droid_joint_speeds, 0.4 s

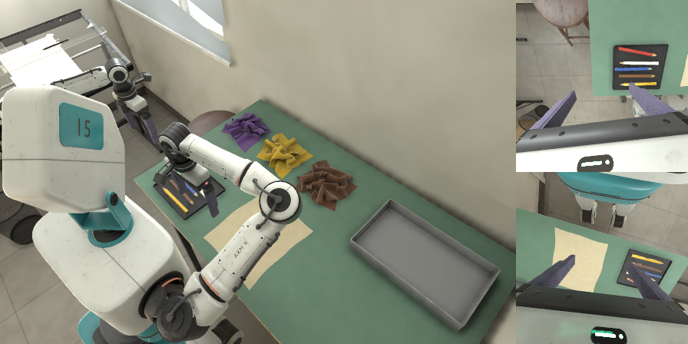R joints 113 11 -79 106 -64 98 -81, 305 15 231, 0 0 -100, 0 100 0, 128. L joints -18 119 27 100 118 -92 22, 401 414 221, 0 0 -100, 0 -100 0, 128. Torso joints 274. Base. Camera 16 -539 1025, 46 46 -76, 64 -76 -7

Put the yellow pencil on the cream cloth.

[0.00, 0.00, 0.00, 0.00, 0.00, 0.00, 0.00, 0.00, 0.01, -0.01, 0.00, 0.00, 0.00, -0.01, 0.00, 0.00, 0.000, 0.009, 0.000, -0.272]
